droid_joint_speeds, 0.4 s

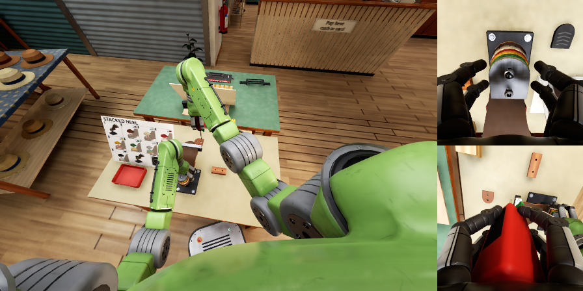R joints -15 16 77 21 118 150 -32, 571 -63 330, 0 0 -100, -97 25 0, 20, tips 20 -18 146, 18 18 145, -18 17 145, -18 -18 145. L joints -20 -21 53 74 129 135 34, 426 75 129, 0 0 -100, 43 90 0, 71, tips 18 44 146, 18 -44 146, -18 -44 147, -18 44 146. Torso joints 822. Base. Camera 101 -20 856, 52 -16 -84, -28 -96 0

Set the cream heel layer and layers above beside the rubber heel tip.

[0.00, -0.04, -0.03, 0.06, 0.01, -0.02, 0.65, 0.96, 0.000, 0.000, 0.000, 0.000, 0.000, 0.000, 0.000, 0.000, 0.000, 0.000, 0.000, 0.000, 0.00, 0.02, -0.06, 0.01, 0.04, -0.05, 0.04, 0.43, 0.000, 0.000, 0.000, 0.000, 0.000, 0.000, 0.000, 0.000, 0.000, 0.000, 0.000, 0.000, 0.015, 0.000, 0.000, 0.000]
